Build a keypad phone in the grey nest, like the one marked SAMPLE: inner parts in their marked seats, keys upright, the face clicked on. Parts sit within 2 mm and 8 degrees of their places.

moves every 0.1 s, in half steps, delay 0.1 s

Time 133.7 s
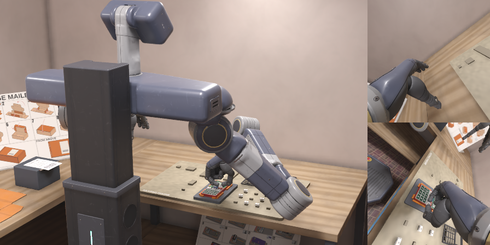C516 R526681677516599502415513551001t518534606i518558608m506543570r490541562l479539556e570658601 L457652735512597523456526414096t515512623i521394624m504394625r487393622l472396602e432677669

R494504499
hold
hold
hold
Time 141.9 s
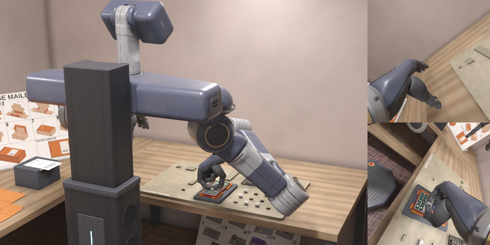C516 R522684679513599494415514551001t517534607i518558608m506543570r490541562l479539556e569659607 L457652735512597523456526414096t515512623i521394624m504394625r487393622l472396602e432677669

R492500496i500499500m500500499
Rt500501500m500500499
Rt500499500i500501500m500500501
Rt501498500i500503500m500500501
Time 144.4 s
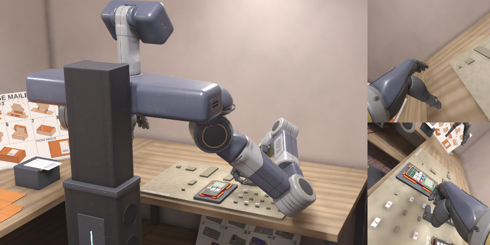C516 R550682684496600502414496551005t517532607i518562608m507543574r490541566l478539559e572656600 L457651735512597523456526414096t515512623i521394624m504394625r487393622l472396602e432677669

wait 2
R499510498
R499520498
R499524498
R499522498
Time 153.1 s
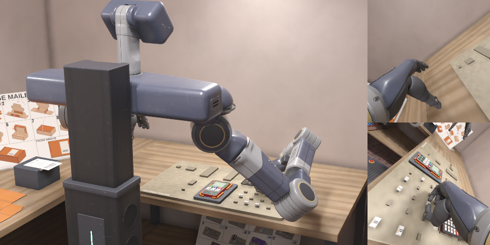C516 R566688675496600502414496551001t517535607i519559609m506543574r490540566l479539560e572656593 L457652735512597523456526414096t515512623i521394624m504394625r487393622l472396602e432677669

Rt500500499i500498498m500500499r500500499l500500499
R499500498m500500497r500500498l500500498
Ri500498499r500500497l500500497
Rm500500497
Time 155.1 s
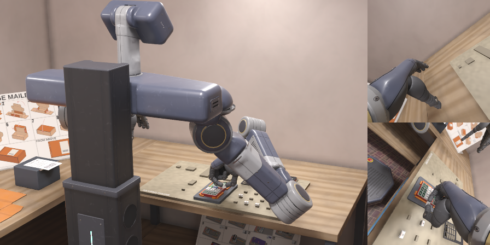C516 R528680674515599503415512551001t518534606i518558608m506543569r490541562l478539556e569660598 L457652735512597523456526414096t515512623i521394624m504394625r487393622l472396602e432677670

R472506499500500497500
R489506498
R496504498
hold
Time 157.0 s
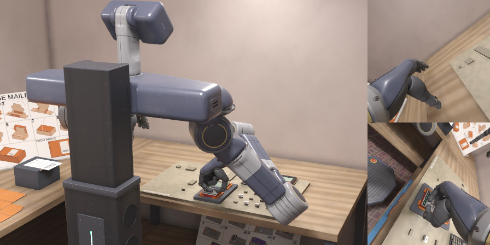C516 R523685674515599502412512547004t518532606i518559608m506543569r490541562l478539556e567662599 L457652735512597523456526414096t515512623i521394624m504394625r487393622l472396602e432677669

Rt500501500l500500502
Ri500501500m500500502r500500502
Rm500500502
Rm500500502r500499501
hold
R500498500
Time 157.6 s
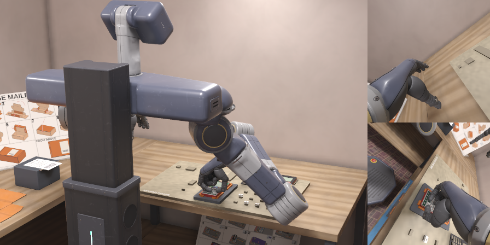C516 R523685674515599502412512547004t518532606i518561608m506543573r490540565l478539558e567662599 L457652735512597523456526414096t515512623i521394624m504394625r487393622l472396602e432677669

R499490498
R502482496l501500501
R524478485500500503500m500500501r500500501
R547480473499500506500
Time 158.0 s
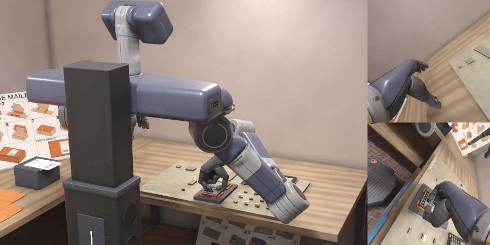C516 R525682673514599502412512546004t518532606i518561608m506543573r490540565l479539559e568661598 L457652735512597523456526414096t515512623i521394624m504394625r487393622l472396602e432677669

R569488462500502507500e502494439
R584496452502502509500
R589498449500502510500
R589500449499502508500
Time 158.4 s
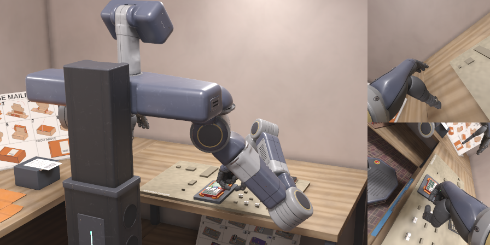C516 R543680663507600502412505548004t518532606i518561608m506543574r490540566l479539559e567660584 L457651735512597523456526414096t515512623i521394624m504394625r487393622l472396602e432677669

R587500450499502508500
R587500450500502510500
R586500451500502510500e505482466
R581500455499502508500e518470467
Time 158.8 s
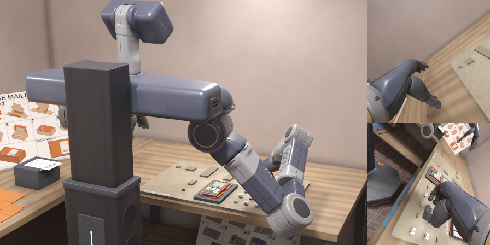C516 R562680652499600503413498549004t518532606i518561608m506543574r490540566l479539559e566658574 L457652735512597523456526414096t515512623i521394624m504394625r487393622l472396602e432677669

R561502465499502506500e520466470
R538506477500502503500e511476482
R519508489
R506506495
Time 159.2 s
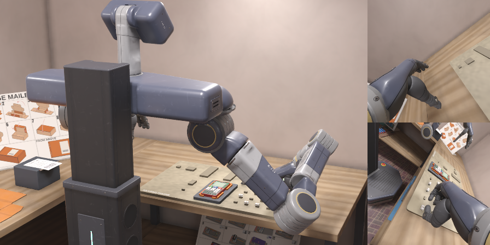C516 R572682647496600503414495550004t518532606i518561608m506543574r490540566l479539559e568653570 L457651735512597523456526414096t515512623i521394624m504394625r487393622l472396602e432677669

hold
hold
R497500500
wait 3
R499510498
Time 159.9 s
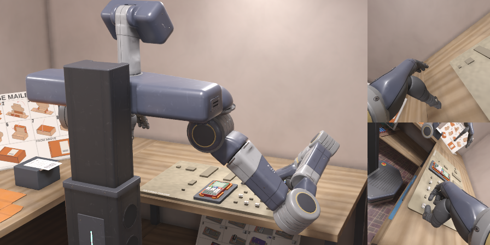C516 R572682647497600502414496550004t518532606i518561608m506543574r490540566l479539559e568654570 L457652735512597523456526414096t515512623i521394624m504394625r487393622l472396602e432677669

R498520497
R496522498
R497520500
R499514498500500500500
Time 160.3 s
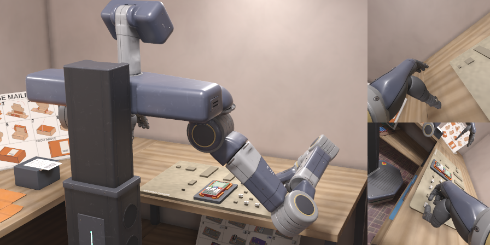C516 R572686647496600502414496550004t518532606i518561608m506543574r490540566l479539559e566656569 L457652735512597523456526414096t515512623i521394624m504394625r487393622l472396602e432677669

R499508498
hold
hold
Rt499504500i500495500
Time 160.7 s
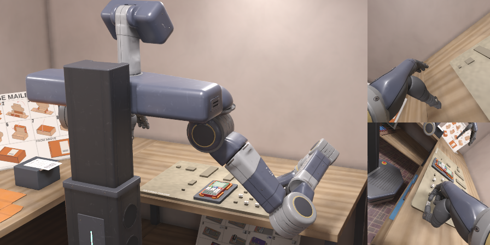C516 R572688646496600502414496550004t518532606i518561608m506543574r490540566l479539559e566656569 L457652735512597523456526414096t515512623i521394624m504394625r487393622l472396602e432677669

hold
Rt500504500i501495500
Rt500499500i500499499
Rt501500499i501497498m500500499r500500499l500500499
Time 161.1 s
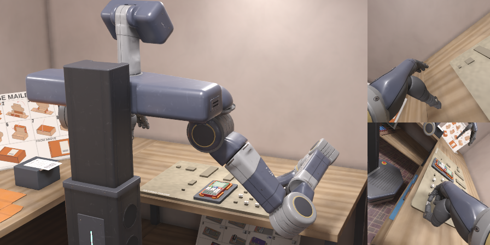C516 R572688646496600502414496550001t517535607i519558609m506543574r490540566l479539559e566656569 L457651735512597523456526414096t515512623i521394624m504394625r487393622l472396602e432677669

Rm500500498r500500497l500500498
Rt500502499m500500497l500500497
hold
Rm500500498r500501498
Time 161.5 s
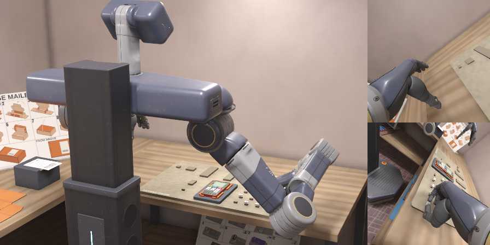C516 R572688646496600502414496550001t518534606i519558608m506543571r490540563l479539557e566656569 L457652735512597523456526414096t515512623i521394624m504394625r487393622l472396602e432677669

R497498500
R497490500l500501499
R496480501
R485466506
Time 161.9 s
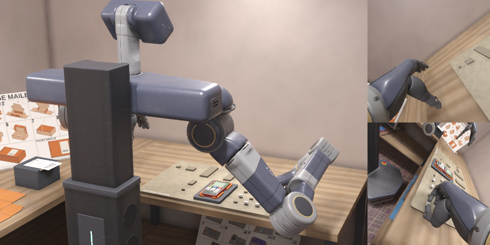C516 R572686647496600502414496550001t517534606i519557608m506543570r490541562l478540556e566656570 L457652735512597523456526414096t515512623i521394624m504394625r487393622l472396602e432677669

R469460515500500497500
R441472531500500493500e510498513
R413486547500500490500e507506522
R400496554500500490500e505512536
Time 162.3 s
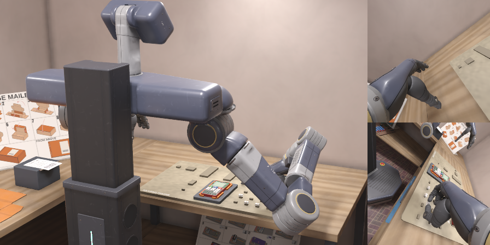C516 R560680653501600502414500550001t517534606i519557608m506543570r490541562l478540556e568655573 L457652735512597523456526414096t515512623i521394624m504394625r487393622l472396602e432677669

R399498555500500490500e506512545
R400498554500502490500e509510556
R400498554502502489500e513506568
R400500554502500489500e514504576
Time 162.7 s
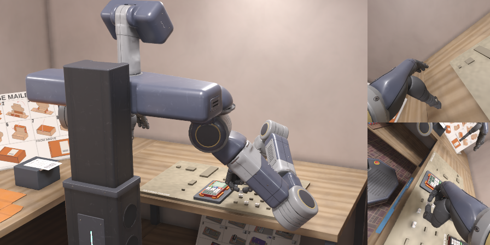C516 R538680666510600502414507551001t517534606i519557608m506543570r490541562l478540556e570657586 L457652735512597523456526414096t515512623i521394624m504394625r487393622l472396602e432677669

R405500550501500492500e510500584
R424500539502500493500
R447504526502500493500
R471506514
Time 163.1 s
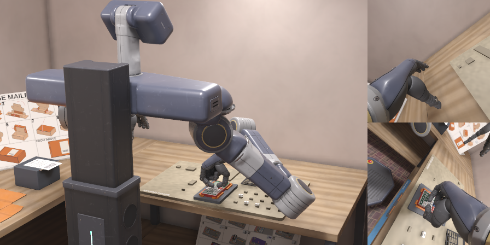C516 R522681675516599502415512551001t517534606i519557608m506543570r490541562l478540556e572657601 L457652735512597523456526414096t515512623i521394624m504394625r487393622l472396602e432677669

R486506505
hold
hold
hold
hold
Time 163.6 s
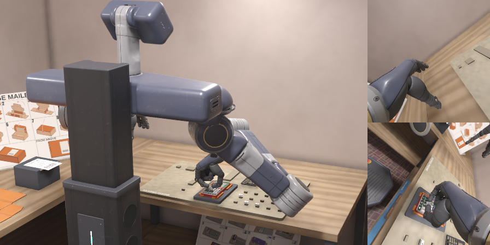C516 R520682676516599503415512551001t517534606i519557608m506543570r490541562l478540556e571657603 L457652735512597523456526414096t515512623i521394624m504394625r487393622l472396602e432677669

hold
R500508500492506503500
R500516500485510504500
R500514500490506503500
R499510498
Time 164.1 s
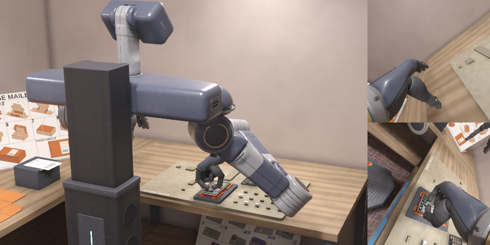C516 R520684676514599496417514554001t517534606i519557608m506543570r490541562l478540556e571658604 L457652735512597523456526414096t515512623i521394624m504394625r487393622l472396602e432677669

R495504496
R493500498500500500500t501502499i500499500m500500499
Rt500501500m500500499
Rt500499500i500501500m500500501
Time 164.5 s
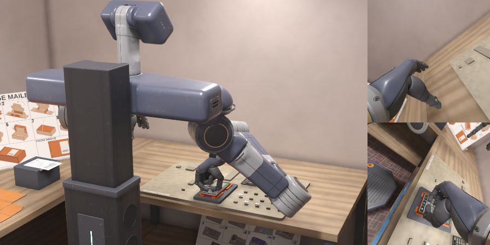C516 R520685676514599495417514554001t517534606i519557608m506543570r490541562l478540556e570658604 L457652735512597523456526414096t515512623i521394624m504394625r487393622l472396602e432677669

Rt500498500i500503500m500500501
Rt500498500
Rt500499500i499503500m500500501r500500502l500500501
Rm500500503l500500502
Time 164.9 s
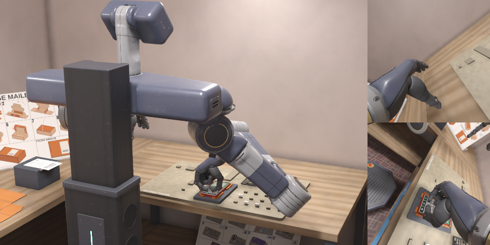C516 R520685676514599495417514554004t517532607i519560608m506543570r490541562l478540556e570658604 L457652735512597523456526414096t515512623i521394624m504394625r487393622l472396602e432677669

Rt500501500r500499503
Rr500500502l500500502
Rm500501502r500500502
Rr500500502
R498498497l501499501
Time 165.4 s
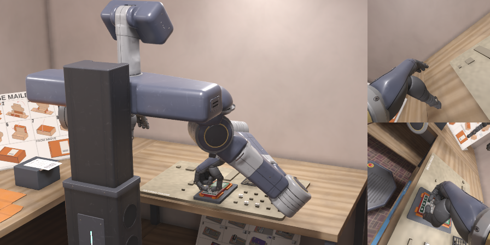C516 R520685676514599495417514554005t517533607i518561608m506544574r490541565l478540558e570658604 L457652735512597523456526414096t515512623i521394624m504394625r487393622l472396602e432677669

R499488496
R505478494
R533478481501498504500
R559482466504498509500
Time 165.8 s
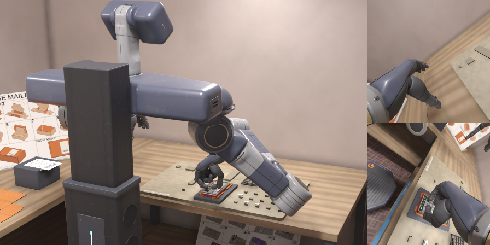C516 R523681674513599495416513553005t517533607i518561608m506544574r490540566l479539559e571657602 L457652735512597523456526414096t515512623i521394624m504394625r487393622l472396602e432677669

R564490462506498511500e498502430
R555496467503498508500
R550500470502498506500
R552500469502498509500
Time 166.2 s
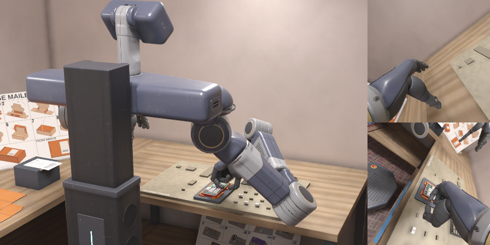C516 R535680667506600499415505553005t517533607i518561608m506544574r490540566l479539559e570658588 L457651735512597523456526414096t515512623i521394624m504394625r487393622l472396602e432677669

R570500460503498510500
R585500450504498512500
R575502454506498511500e490494453
R555506467504496509500
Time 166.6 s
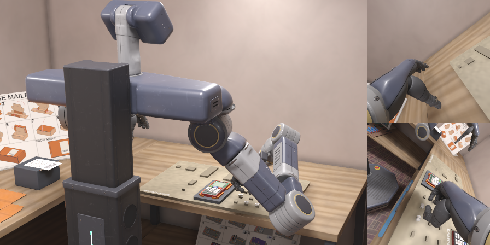C516 R551681657497600503414496551005t517533607i518561608m506544574r490540566l479539559e566659576 L457652735512597523456526414096t515512623i521394624m504394625r487393622l472396602e432677669

R530508483
R511508494
R500504497
hold
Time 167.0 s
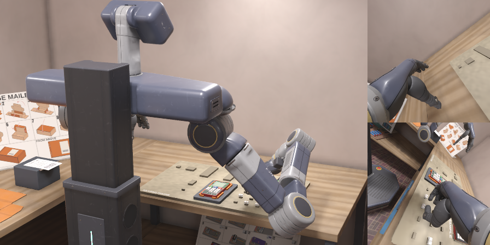C516 R556682655494600503414494550005t517533607i518561608m506544574r490540566l479539559e566658574 L457652735512597523456526414096t515512623i521394624m504394625r487393622l472396602e432677669

hold
hold
hold
R499510498
R499520498
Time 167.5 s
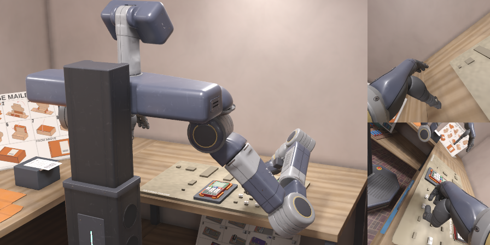C516 R556683655495600503414494550005t517533607i518561608m506544574r490540566l479539559e565659574 L457652735512597523456526414096t515512623i521394624m504394625r487393622l472396602e432677669

R497522500500502500500
R496520498
R498514497
R499508498
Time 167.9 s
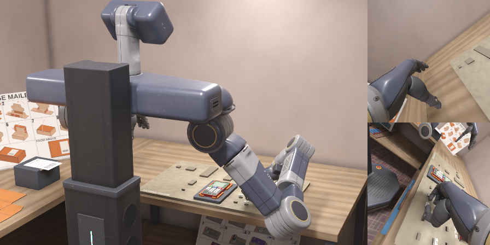C516 R556688655495600503414494551005t517533607i518561608m506544574r490540566l479539559e563661573 L457652735512597523456526414096t515512623i521394624m504394625r487393622l472396602e432677669

hold
hold
Rt500504500i500496500
Rt500505500i500495500
Ri501495500
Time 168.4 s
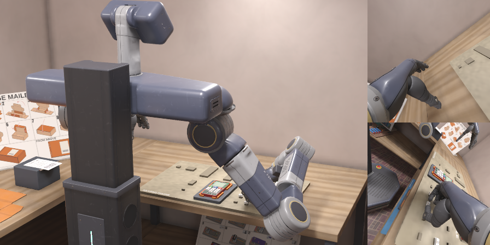C516 R556688655495600503414494551002t517534607i518560608m506544574r490540566l479539559e563661573 L457652735512597523456526414096t515512623i521394624m504394625r487393622l472396602e432677669

Rt500498499i500499499
Rt501500498i501497498m500500498r500500498l500500499
Rm500500497r500500497l500500498
Rm500500497
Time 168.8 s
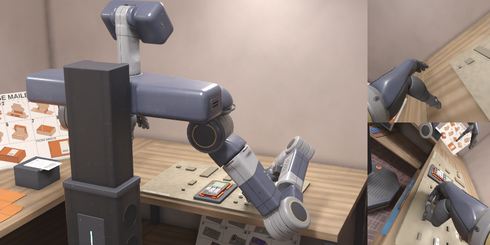C516 R556688655495600503414494551002t518534606i519558608m507544573r490540565l479539559e563661573 L457652735512597523456526414096t515512623i521394624m504394625r487393622l472396602e432677669

Rm500500497r500500497l500500498
Rt500502499r500501498
hold
hold
R499490498
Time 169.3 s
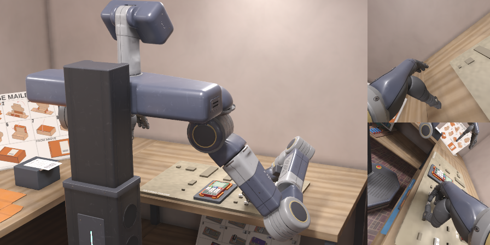C516 R556688655495600503414494551002t518534606i519558608m507544570r490541562l478539556e563661573 L457652735512597523456526414096t515512623i521394624m504394625r487393622l472396602e432677669

R497480500
R486468505500500497500
R471460514499500496500
R444470532498500491500e521492529
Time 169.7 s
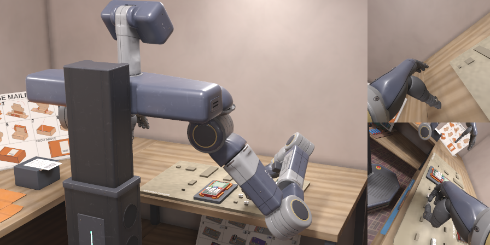C516 R554683656496600503414495551002t518534606i519558608m507544570r490541562l478539556e565659575 L457651735512597523456526414096t515512623i521394624m504394625r487393622l472396602e432677669

R419488548500500487500e518498544
R405496553501500484500e516500558
R400498554501500484500e516500572
R402500553500500487500e516496585
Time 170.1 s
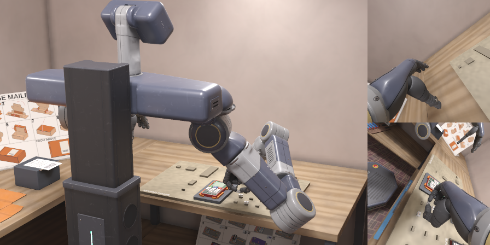C516 R537680666506600502414504551002t518534606i519558608m507544570r490541562l478539556e570659588 L457652735512597523456526414096t515512623i521394624m504394625r487393622l472396602e432677669

R408500551500500487500
R428500541502500489500
R450502527501502492500
R472506513502502496500
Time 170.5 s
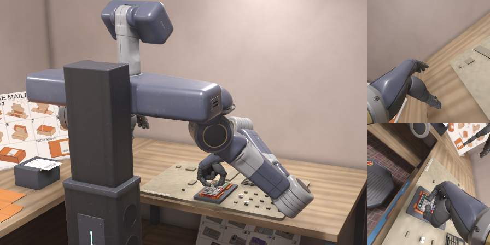C516 R519681676515599502415512551002t518534606i519558608m507544570r490541562l478539556e571657606 L457652735512597523456526414096t515512623i521394624m504394625r487393622l472396602e432677669

R488506504
R496504501
hold
hold
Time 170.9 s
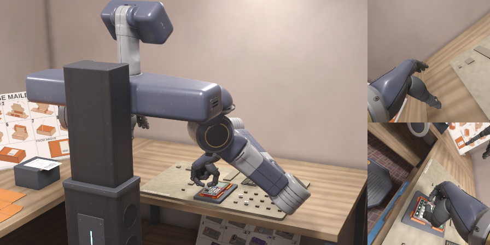C516 R517682678516599503415513551002t518534606i519558608m507544570r490541562l478539556e570657606 L457651735512597523456526414096t515512623i521394624m504394625r487393622l472396602e432677669

hold
hold
R500508497496498501500
R500514497491498502500
R500514500494498502500
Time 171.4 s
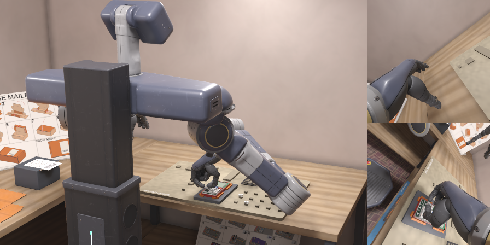C516 R517683678515599499415514550002t518534606i519558608m507544570r490541562l478539556e570658607 L457652735512597523456526414096t515512623i521394624m504394625r487393622l472396602e432677669

R499510498
R495504496
R493500498t500501500
R496498498i500499500
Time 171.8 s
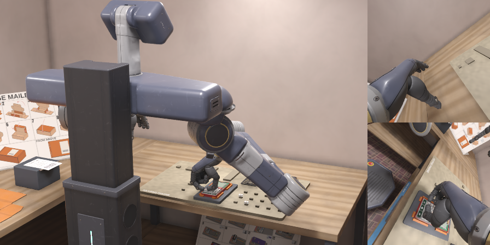C516 R516685678515599499414514550002t518534606i519558608m507544570r490541562l478539556e570658607 L457652735512597523456526414096t515512623i521394624m504394625r487393622l472396602e432677669

Rt500499500i500501500
Rt500498500i500503500
R499500498
Rt500499500i500503500m500500502r500500502l500500501
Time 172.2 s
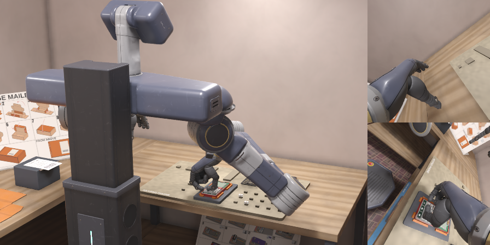C516 R516685677515599499414514550004t518532606i519560608m507544570r490541562l478539556e570658607 L457652735512597523456526414096t515512623i521394624m504394625r487393622l472396602e432677669

Ri499501500m500500503l500500502
Ri499501500m500500503r500499503
Rm500500502r500500502l500500502
Rm500500502r500500502
Rr500500501
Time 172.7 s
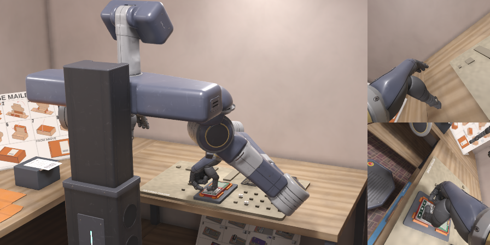C516 R516685677515599499414514550005t518532606i518562608m507544574r490541566l478539559e570658607 L457652735512597523456526414096t515512623i521394624m504394625r487393622l472396602e432677669

R499496498l501500501
R499488498
R504482495
R527480483501500504500
R553480468502500509500
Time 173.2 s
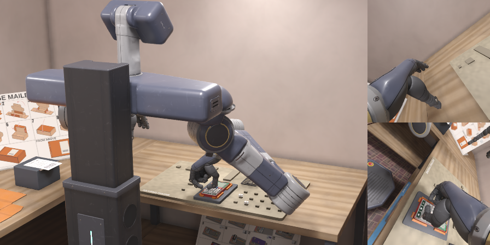C516 R517682677515599499414513549005t518532606i518562608m507544574r490541566l479539560e571658605 L457652735512597523456526414096t515512623i521394624m504394625r487393622l472396602e432677669

R575488457502502513500e500504416
R588496447504502515500e491506404
R592500447502500516500
R587500450501500514500
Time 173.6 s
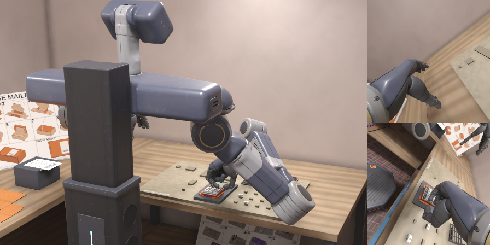C516 R534680667504600501414503551005t518532606i518562608m507544574r490541566l479539560e569659585 L457652735512597523456526414096t515512623i521394624m504394625r487393622l472396602e432677669

R566502461501500512500
R544506475500500507500
R522508486500500503500
R510508493
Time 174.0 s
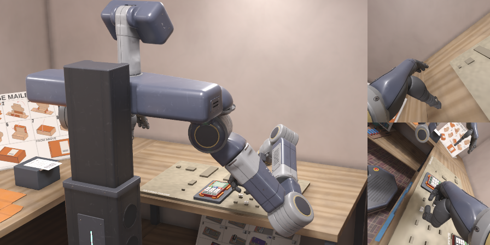C516 R547681660496600503414495551005t518532606i518562608m507544574r490541566l479539560e566660578 L457651735512597523456526414096t515512623i521394624m504394625r487393622l472396602e432677669

hold
hold
hold
hold
hold
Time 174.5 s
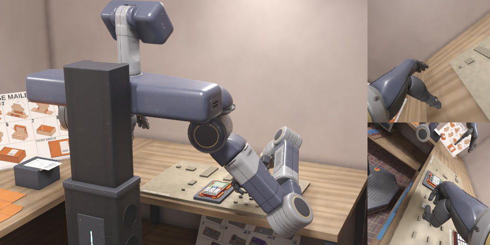C516 R548682659496600502414496551005t518532606i518562608m507544574r490541566l479539560e566660578 L457652735512597523456526414096t515512623i521394624m504394625r487393622l472396602e432677669

R497510500
R497522500
R499524498
R498520497
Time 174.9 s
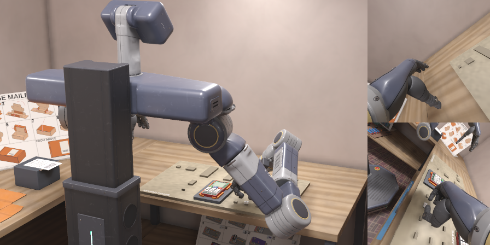C516 R548686659496600502414496551005t518532606i518562608m507544574r490541566l479539560e564662577 L457652735512597523456526414096t515512623i521394624m504394625r487393622l472396602e432677669

R499514498
R499508498
Re504496499
hold
